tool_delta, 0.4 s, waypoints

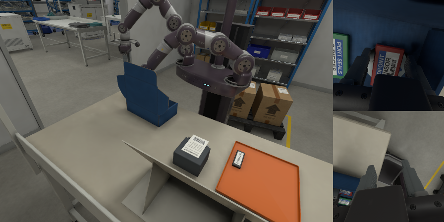R -260 392 1164, 0 100 0, 11 0 99, 48. L -116 553 873, -10 99 -12, -79 -1 61, 65. Base. Camera 592, 2 56 83, 100 -4 0

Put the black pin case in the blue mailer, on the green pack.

R500500500500500500500 L510467419500499505500 B500500500
